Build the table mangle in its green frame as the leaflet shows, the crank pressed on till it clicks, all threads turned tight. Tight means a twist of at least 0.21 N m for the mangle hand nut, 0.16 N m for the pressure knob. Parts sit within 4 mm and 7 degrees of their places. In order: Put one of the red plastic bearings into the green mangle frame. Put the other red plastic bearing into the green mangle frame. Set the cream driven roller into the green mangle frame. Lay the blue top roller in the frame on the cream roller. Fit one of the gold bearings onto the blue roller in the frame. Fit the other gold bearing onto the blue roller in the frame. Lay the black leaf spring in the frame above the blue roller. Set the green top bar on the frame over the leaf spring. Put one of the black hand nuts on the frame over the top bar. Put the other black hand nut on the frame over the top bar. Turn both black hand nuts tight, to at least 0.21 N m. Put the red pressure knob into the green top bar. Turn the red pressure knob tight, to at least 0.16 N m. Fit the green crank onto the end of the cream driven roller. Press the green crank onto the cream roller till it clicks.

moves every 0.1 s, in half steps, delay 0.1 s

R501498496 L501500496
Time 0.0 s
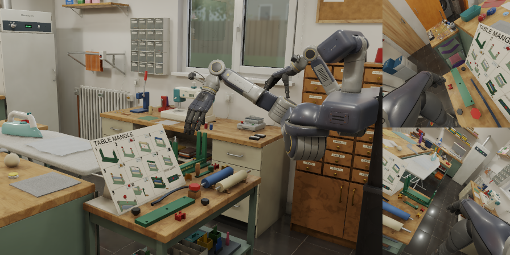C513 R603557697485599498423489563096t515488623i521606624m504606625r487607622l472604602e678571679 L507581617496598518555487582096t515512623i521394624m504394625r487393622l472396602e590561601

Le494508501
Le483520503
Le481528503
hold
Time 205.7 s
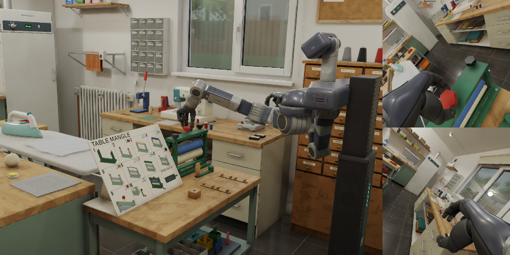C513 R618590791468581549455442568040t515519624i524574625m506574625r490541566l478539559e674634733 L501605715501600500540500409038t516480624i524427625m506426625r490460558l479460553e582578680

L500498498502600500500r499499499l500499499e403466459
L502498498502592500500
L502498498502564500500
L502498498500528500500t500478495m500509498r500499499
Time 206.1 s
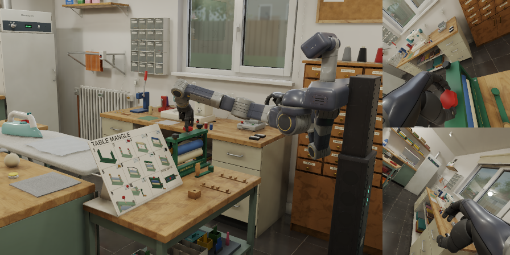C513 R618590791468581549455442568040t515519624i524574625m506574625r490541566l478539559e674634733 L501605715501600500471500404038t516480624i524427625m506427625r490459557l478458552e562571671

hold
hold
L502500498502496500500t499480496i499508499m500509498r500499499
L502500498500494500500t500491498i499504499m500504499
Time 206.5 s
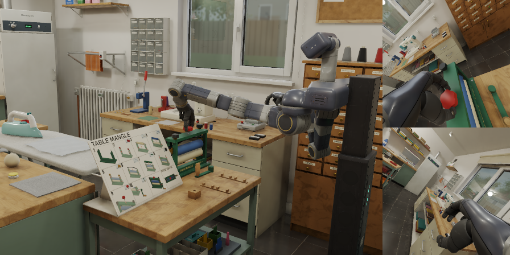C513 R618590791468581549455442568040t515519624i524574625m506574625r490541566l478539559e674634733 L501605715500600500465500406038t516480624i524427625m506427625r490458556l478458551e558570669

L502500498500488500500t501500500i500499500m500499500r500501500
L502500498500476500500t501502500i500498500m500498500r500501501
L500500498500446500500t501502500i500497500m500497500
L500500498498416500500t501503500i500496500m500496500e580522543
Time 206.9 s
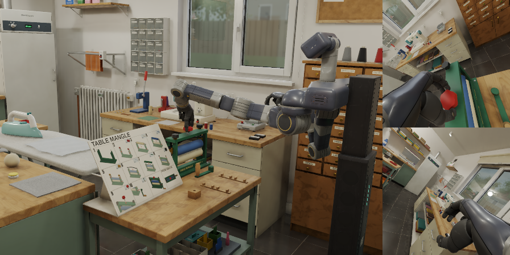C513 R618590791468581549455442568040t515519624i524574625m506574625r490541566l478539559e674634733 L501605715501600500480500402043t515483624i524425625m506425625r490459557l478458551e561572671

L504498499498400500500t500505500i500495500m500495500r500500502l500501501
L505498497500394500500r500500504l500500503
L501498496500394500500t499502500r500501503l500501503e586532521
L499500496498394500500r500501506l501503504
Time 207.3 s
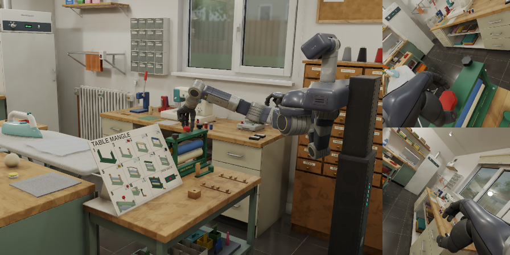C513 R618590791468581548455442568040t515519624i524574625m506574625r490541566l478539559e674634734 L501605715501600500551500414052t516487624i524420625m506420625r490459559l478459553e580578680

L499500496498396502500l501502504
L498498498498398502500r500500504
L500498500500400502500i499500500r500500502e510512500
L500500498500400500500r500500502l500500502
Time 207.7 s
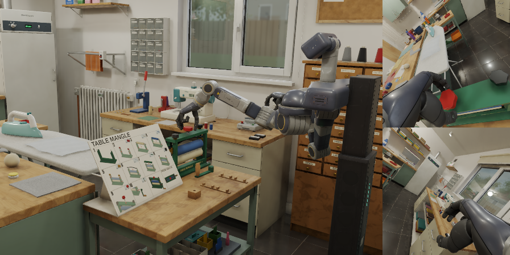C513 R618590791468581549455442568040t515519624i524574625m506574625r490541566l478539559e674634733 L501605715501600500597499474052t515487624i524420625m506420625r490460565l479461558e591584681

L501498496500428502500
L497498493500468502500
L499498496
hold
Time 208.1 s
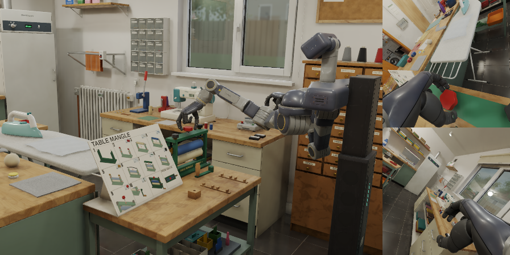C513 R618590791468581549455442568040t515519624i524574625m506574625r490541566l478539559e674634733 L501605715500600500599500516052t515487624i523420625m506420625r490460566l478461559e589584681

hold
hold
Lt500494500i500506500m500506500
Lt500496500i500504500m500505500
Lt500493499m500503499r500500499
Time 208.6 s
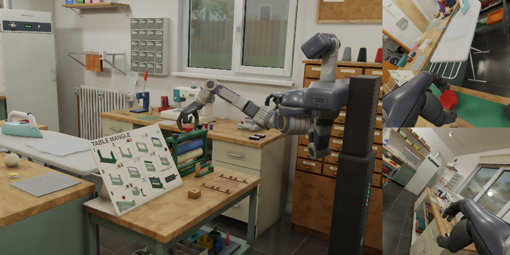C513 R618590791468581549455442568040t515519624i524574625m506574625r490541566l478539559e674634733 L501605715500600500599500515047t515485625i523423625m506423625r490460566l478461559e589584681

Lt500496500i500504500m500501500r500500499
Lt500496500r499500500
Lt500502500i500504500m500500501
Lt500494499i500502500m500503499
Lt501485497i499506499m500507498r501500497l501500498
Lt501478495i499510498m500510497
Ll501499497
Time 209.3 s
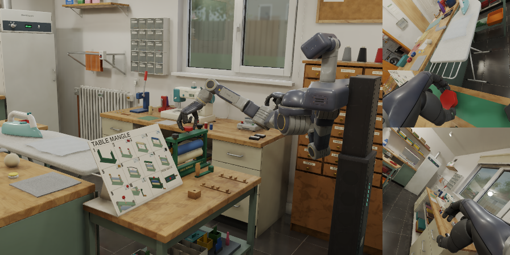C513 R618590791468581549455442568040t515519624i524574625m506574625r490541566l478539559e674634733 L501605715500600500599500515040t515480624i524426625m506425625r490460565l478461559e589584681

L501500496500512500500t501480495i499512497m500511497r500500497l501499497
L501500496500550498500i499512498
L500500498500584498500r500500497l500500498
L503500496502598500500i499511498r500500497l500500498
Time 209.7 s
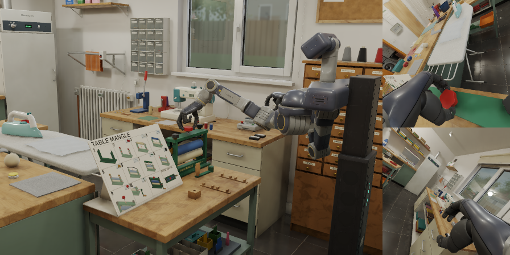C513 R618590791468581549455442568040t515519624i524574625m506574625r490541566l478539559e674634733 L501605715501600500600499499038t515479624i524427625m506425625r490460562l479460555e591584681

L503500496502602502500
L500500498500606500500r500499497l500499498
L500500498500610500500
L500498498502612500500e420462481
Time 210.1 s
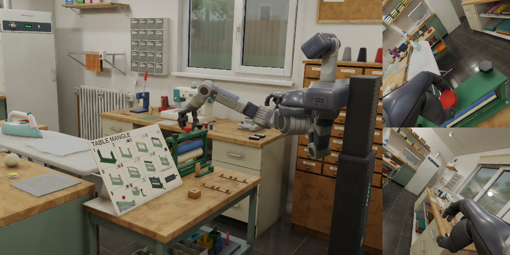C513 R618590791468581549455442568040t515519624i524574625m506574625r490541566l478539559e674634733 L501605715501600500572499431038t515479624i524427625m506426625r491460559l479460553e587582681

L500498498502610500500t502479495r499499499l500499499
L500498498502604500500
L500498498502594500500
L502498498502576500500t501478495m500509498r500499499l500500499
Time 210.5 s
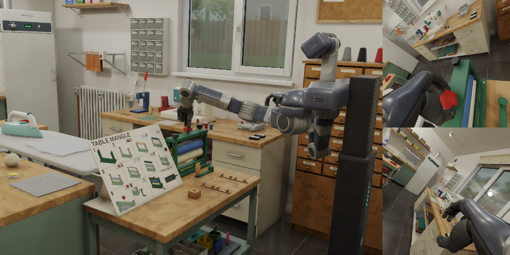C513 R618590791468581549455442568040t515519624i524574625m506574625r490541566l478539559e674634733 L501605715501600500500500400038t516480624i524428625m506426625r490458557l478459552e568575675

L503498496502540500500
Lt500480496i499508498m500507498r500499499
L502498498t500485497i499507498m500506498
L502498498500500500500
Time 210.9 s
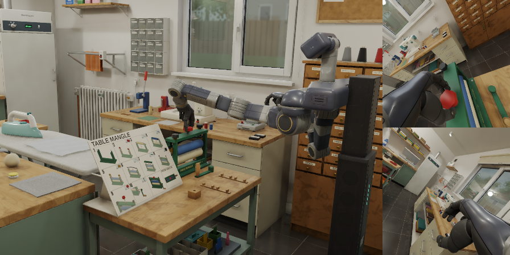C513 R617590791468581549455442568040t515519624i524574625m506574625r490541566l478539559e674634733 L501605715501600500465500406038t516480624i524427625m506426625r490458556l478458551e558571669

Lt500482496m500507498
Lt500480496i499509499m500508498
Lt500488498i499505499m500505499
L502500498502498500500t500498500i500501500m500501500
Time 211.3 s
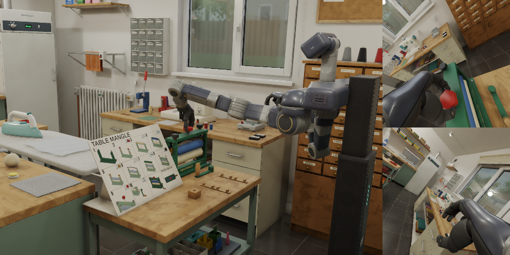C513 R618590791468581549455442568040t515519624i524574625m506574625r490541566l478539559e674634733 L501605715501600500465500406038t516480624i524427625m506426625r490457556l478458551e558571669

L502500498502492500500t500501500i500499500m500499500
L502500498500486500500t500502500i500497500m500497500e514502512
L500500498498468500500t500503500i500496500m500496500
L500500498498436500500t500504500i500495500m500495500r500501501l500501501
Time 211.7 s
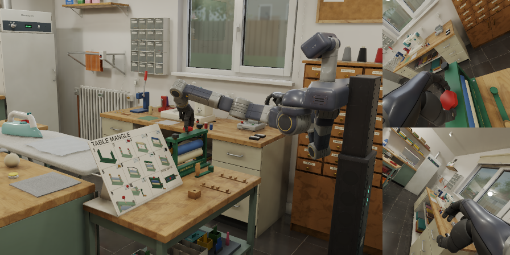C513 R618590791468581549455442568040t515519624i524574625m506574625r490541566l478539559e674634733 L501605715501600500473500404044t515483624i524425625m506424625r490457556l478458551e560572670

L502500498500410500500t500504500i500496500r500503503e588528544
L503498496500400502500t500502500r500502506l501502505
L503498496498396500500l501501504
L501498496498394500500i500499500r500500503e578532518
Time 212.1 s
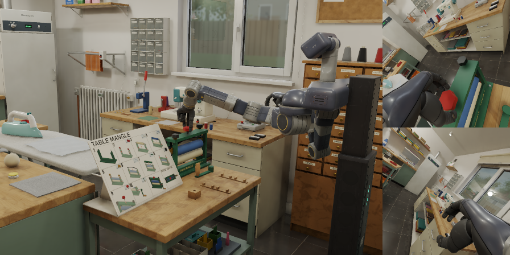C513 R618590791468581549455442568040t515519624i524574625m506574625r490541566l478539559e674634733 L501605715501600500539500408052t515487624i524421625m506420625r490460560l478460554e577577678

L499500496500394502500r500500502l500500502
L498498498500394502500r500500502
L500498498498396500500r500500502l500500502
L500498498498398500500r500500502e496502499
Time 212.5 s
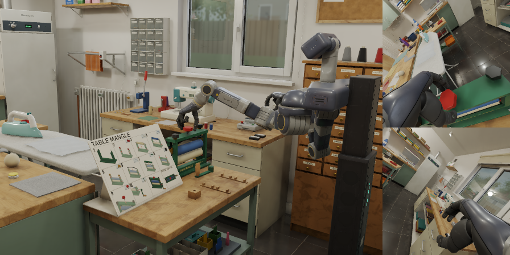C513 R618590791468581549455442568040t515519624i524574625m506574625r490541566l478539559e674634734 L501605715501600501593499463052t515487624i524420625m506420625r490460563l478461557e591584681

L498498498500408502500r500500502l500500502
L499498496500444502500r500500502
L499500496500480500500
Ll501500501
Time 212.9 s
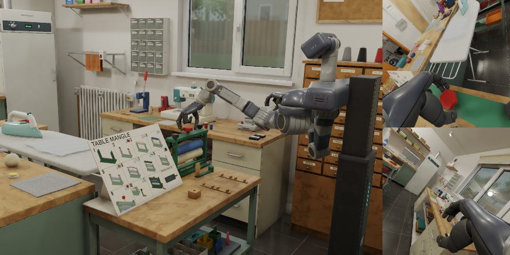C513 R618590791468581549455442568040t515519624i524574625m506574625r490541566l478539559e674634733 L501605715500600500599500515052t515487624i524420625m506420625r490460566l478461559e589584681

hold
Lt500495500i500505500m500505500
Lt500496500
Lt500493499i500503500m500503499r500500499
Lt500497500i500503500m500504500r500500501
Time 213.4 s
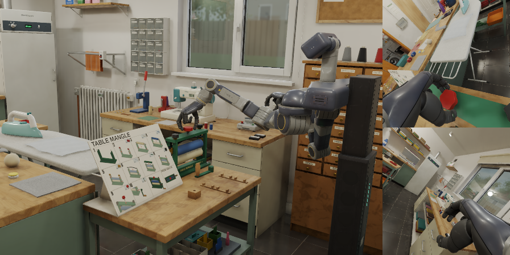C513 R618590791468581549455442568040t515519624i524574625m506574625r490541566l478539559e674634733 L501605715500600500599500515045t515484624i524424625m506423625r490460566l479461559e589584681

Lt500496500i500505500m500501500r500500501
Lt500502500m500499500
Lt500498500i500501500m500502500
Lt500489498i499504499m500506498r500500497l500500498
Lt501481496i499508498m500510497
Lt501479495i499510498m500511497r500500497l501500497
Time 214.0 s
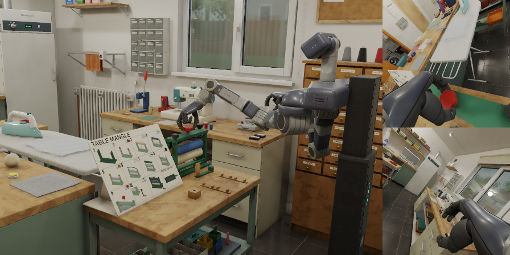C513 R618590791468581549455442568040t515519624i524574625m506574625r490541566l478539559e674634733 L501605715500600500599500515039t515480624i524426625m506425625r490460565l479461558e589584681

L501498496500510500500t501479495i499511498m499511497r500500497
L503498496500548500500r500500497l501500498
L503498496502586500500r500500497l500500498
L501498496502602500500r500500497l500500498
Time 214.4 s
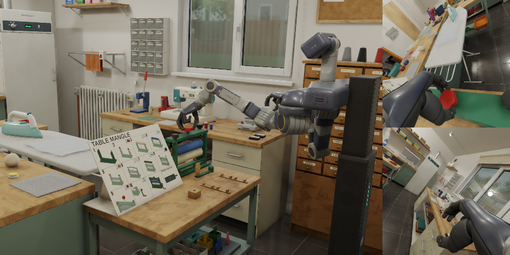C513 R618590791468581549455442568040t515519624i524574625m506574625r490541566l478539559e674634733 L501605715501600500600499491038t515479624i524427625m506426625r490460562l479461556e590585681

L501498496500606500500
L501498496500608500500r500499497l500499498
L500498498502610500500
L500498498502612500500e418462481
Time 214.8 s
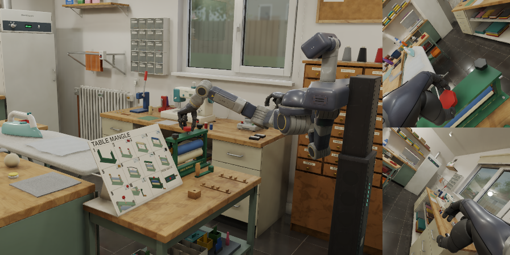C513 R618590791468581549455442568040t515519624i524574625m506574625r490541566l478539559e674634733 L501605715501600500564499423038t515479624i524427625m506426625r490460559l479460553e586583680

L500498498502612500500r499499498l500499498
L500498498502604500500
L500498498502594500500
L500498498502574500500r500498499
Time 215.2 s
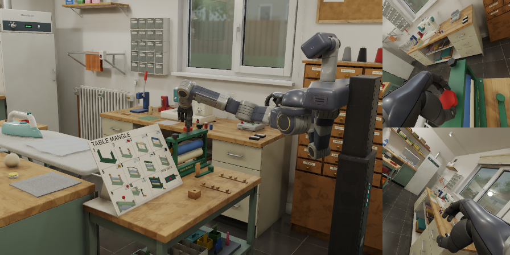C513 R618590791468581549455442568040t515519624i524574625m506574625r490541566l478539559e674634733 L501605715501600500490500401038t516480624i524428625m506427625r490459556l478459551e568576675

L500498498502538500500
hold
L502498498500500500500
Lt498479495
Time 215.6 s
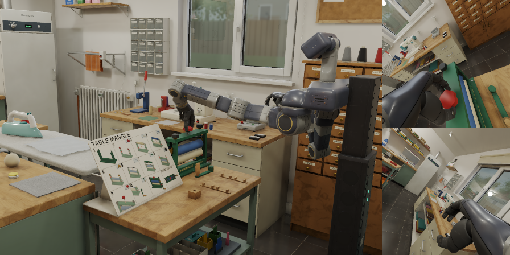C513 R618590791468581549455442568040t515519624i524574625m506574625r490541566l478539559e674634733 L501605715501600501465501406038t517480624i524428625m506427625r490457556l478459551e558572669

Lt499488498i499505499m500505499
L502498500500496500500t500499500i500501500m500501500
L500498500500492500500t500501500i500499500m500499500e507498505
L500500498500484500500t501502500i500497500m500497500e514498512
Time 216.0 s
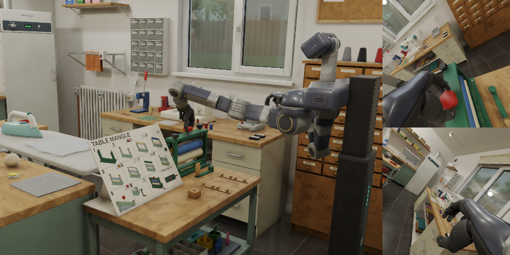C513 R618590791468581549455442568040t515519624i524574625m506574625r490541566l478539559e674634733 L501605715501600500467501406040t516482624i524427625m506426625r490457556l478459551e558572669

L500500498500464500500t500503500i500496500m500496500
L502500498498434500500t500504500i500494500m500495500r500501502l500501501
L502500498498408500500t499504500r500502504l500501503
L503500496498398500500t499502500r500501503l500501503e595532537
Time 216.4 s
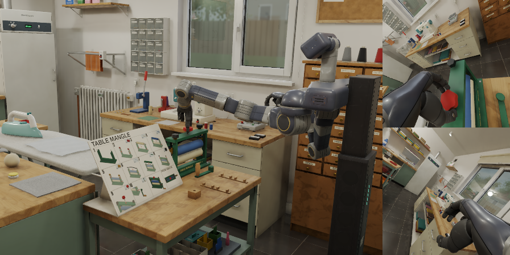C513 R617590791468581549455442568040t515519624i524574625m506574625r490541566l478539559e674634733 L501605716501600500503500400049t516486624i524422625m506421625r490458557l478459551e566575674

L503498496498396500500r500501506l501501505
L501498496498396500500r500501505
L501500496498394502500m501499500r500500504l500500503
L500500498498394502500r500500502l500500502e544524505
